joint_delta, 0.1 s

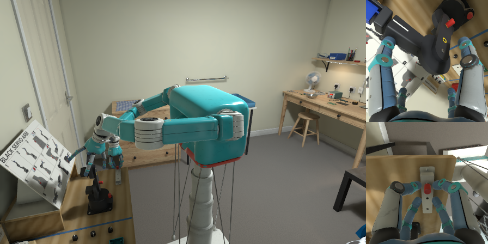R joints 41 56 -57 97 70 -74 -83, 431 -297 853, 0 11 -99, -62 78 8, 32, tips 0 -22 123, 23 0 123, 0 23 124, -23 0 123. L joints 94 24 -84 79 -108 65 -105, 568 -15 1072, 47 -14 -87, -88 5 -48, 126, tips 0 73 123, 74 0 123, 0 -72 124, -73 0 123. Torso joints 538. Base. Camera 504 897 1595, -37 -85 -38, -92 39 0

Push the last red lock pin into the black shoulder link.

R495491495486492510495490t500505500i494500500m500494500r505500500 L499495497497497501503500i498500501m500500500
